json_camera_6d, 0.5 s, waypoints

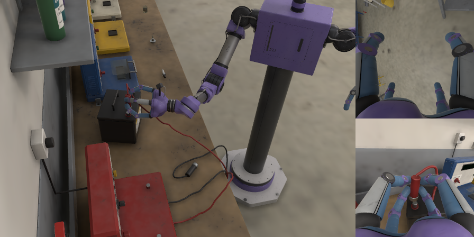R -220 -83 1620, -99 -13 11, 11 -1 99, 29, tips 0 -24 177, 25 6 177, 2 24 176, -25 -4 177. L 807 -41 1458, -4 99 15, -95 -8 30, 195, tips 0 110 179, 110 0 179, 0 -110 179, -110 0 179. Camera 1355, 3 -71 -70
{"right": {"position": [-0.220, -0.083, 1.620], "rotation": [0.128, -0.992, -0.022, 0.108, -0.008, 0.994], "gripper": 0.029, "thumb": [0.000, -0.024, 0.177], "index": [0.025, 0.006, 0.177], "middle": [0.002, 0.024, 0.176], "ring": [-0.025, -0.004, 0.177]}, "left": {"position": [0.807, -0.041, 1.458], "rotation": [-0.306, 0.129, -0.943, -0.951, -0.082, 0.298], "gripper": 0.195, "thumb": [0.000, 0.110, 0.179], "index": [0.110, 0.000, 0.179], "middle": [0.000, -0.110, 0.179], "ring": [-0.110, 0.000, 0.179]}}

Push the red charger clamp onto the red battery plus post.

{"right": {"position": [-0.228, -0.069, 1.638], "rotation": [0.111, -0.990, -0.091, 0.117, -0.078, 0.990], "gripper": 0.014, "thumb": [0.000, -0.016, 0.173], "index": [0.012, 0.000, 0.171], "middle": [0.000, 0.012, 0.170], "ring": [-0.012, 0.000, 0.170]}, "left": {"position": [0.807, -0.041, 1.458], "rotation": [-0.306, 0.129, -0.943, -0.951, -0.081, 0.298], "gripper": 0.195, "thumb": [0.000, 0.110, 0.179], "index": [0.110, 0.000, 0.179], "middle": [0.000, -0.110, 0.179], "ring": [-0.110, 0.000, 0.179]}}
